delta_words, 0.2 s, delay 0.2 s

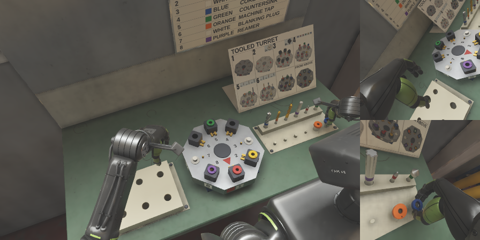R 551 883 663, 1 100 -1, 42 0 91, 26, tips 15 26 124, 24 66 125, 6 67 125, -10 40 65, -21 39 59. L -121 652 406, 0 100 0, -18 0 -98, 58, tips 15 -10 125, 24 -83 126, 6 -83 125, -10 -40 66, -21 -40 59. Base. Camera 929, -7 78 63, 100 10 0

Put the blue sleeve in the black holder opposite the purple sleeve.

R up 12 close 16t501509498i500495499m500496499r500500496l501501497 L right 0 close 1t500500500i500499500m500499500r500500500l500500499 B500500500
